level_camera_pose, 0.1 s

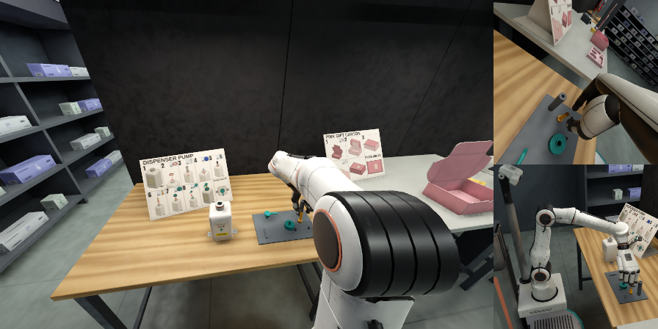R 258 541 554, 0 100 1, 99 0 13, 12, tips 21 43 176, 21 89 178, 9 62 105, -14 57 94, -30 55 85. Base. Camera 1374, 0 48 88, 100 0 0
R564635388500600501599500513012t500500500i500500500m500500500r500500500l500500500 B500500500

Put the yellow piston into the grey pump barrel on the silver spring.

R564636389i500499500
